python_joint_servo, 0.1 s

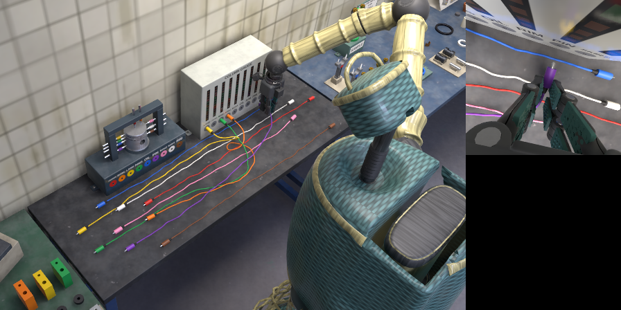R joints 132 51 25 114 -78 -52 47, 666 -373 881, 4 0 -100, -3 -100 0, 12. Torso joints 641. Base. Camera -266 881 2312, 44 -51 -74, -70 -71 7
arm.servo_j([2.298, 0.889, 0.432, 1.985, -1.363, -0.907, 0.812])
arm.gripper.move(0.012)
torso.move(0.641)
base.move(0.000, 0.000, 0.000)

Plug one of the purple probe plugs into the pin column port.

arm.servo_j([2.293, 0.883, 0.437, 1.974, -1.353, -0.911, 0.799])
arm.gripper.move(0.000)
